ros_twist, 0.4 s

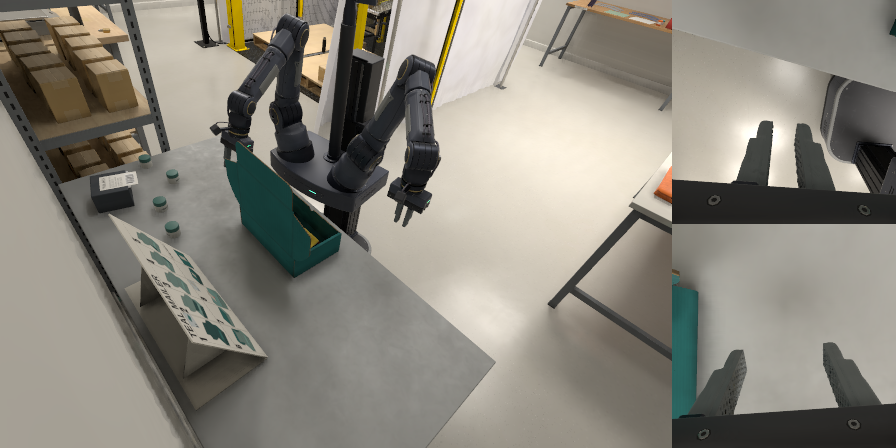R 431 -94 135, 26 -1 -96, -2 -100 0, 62. L 295 493 181, 0 0 -100, 1 -100 0, 18. Base. Camera 1066 756 885, -61 -39 -69, -61 78 10

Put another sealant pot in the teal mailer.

right_twist: {linear: {x: 0.115, y: -0.117, z: 0.000}, angular: {x: 0.00, y: 0.00, z: 0.00}}
right_gripper: {position: 0.062}
left_twist: {linear: {x: -0.001, y: 0.000, z: 0.000}, angular: {x: 0.00, y: 0.00, z: 0.00}}
left_gripper: {position: 0.018}
cmd_vel: {linear: {x: 0.000, y: 0.000}, angular: {z: 0.000}}
